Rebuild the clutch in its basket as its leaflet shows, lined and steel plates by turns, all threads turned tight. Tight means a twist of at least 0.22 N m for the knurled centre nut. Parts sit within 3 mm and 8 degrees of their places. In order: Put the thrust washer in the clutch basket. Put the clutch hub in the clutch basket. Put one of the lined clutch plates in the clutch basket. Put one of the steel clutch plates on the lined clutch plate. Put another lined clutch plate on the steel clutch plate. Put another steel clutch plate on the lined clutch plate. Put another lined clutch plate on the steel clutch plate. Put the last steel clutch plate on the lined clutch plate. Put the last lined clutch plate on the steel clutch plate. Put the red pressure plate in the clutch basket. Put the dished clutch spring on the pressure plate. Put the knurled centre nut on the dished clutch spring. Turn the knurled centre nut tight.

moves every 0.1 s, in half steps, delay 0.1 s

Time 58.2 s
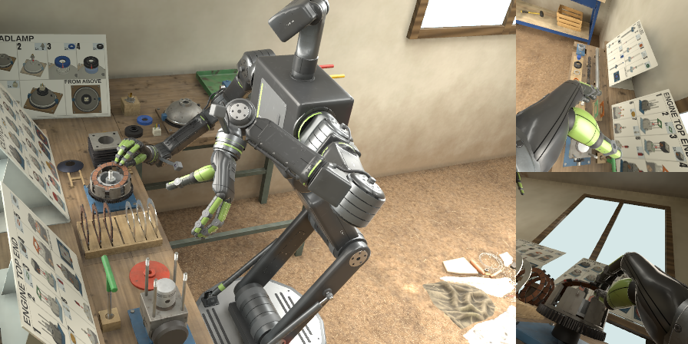C535 R426768628449511415491401492000t514540624i524553626m506554625r490543555l478542551e501752712 L487688482427561470444471577096t515512623i521394624m504394625r487393622l472396602e572674489

hold
Rt501506498i499496499m500496498
Rt501500500i500499500m500499500
Rt500498500i500502500m500502500
Rt500497500i500503500m500503500
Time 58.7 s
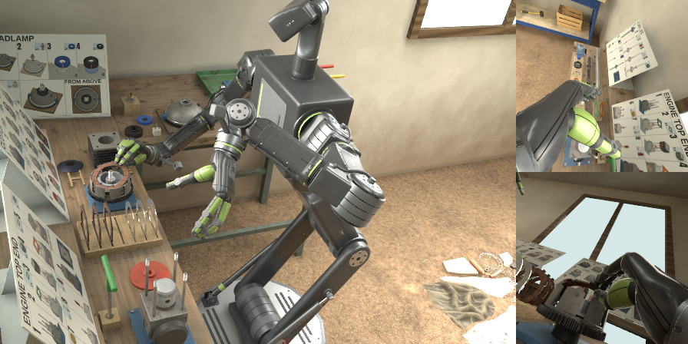C535 R426768628449511415491401492000t515539624i524554626m506555626r490543555l478542551e501752712 L487688482427561470444471577096t515512623i521394624m504394625r487393622l472396602e572674489

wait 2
Rt500497501
Rt500496501
R505500507t500495501
R509496516
